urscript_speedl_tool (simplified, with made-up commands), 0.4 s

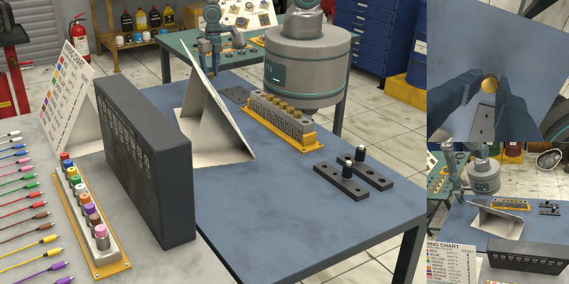R -12 676 1745, 1 100 0, 88 -1 48, 24. Base. Camera 726, -1 50 87, 100 2 0

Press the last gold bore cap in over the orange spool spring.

speedl(in_tool([-0.192, 0.010, -0.065, -0.02, 0.01, 0.00]), a=5)
rq_move(255)
set_base([0.000, 0.000, 0.000])
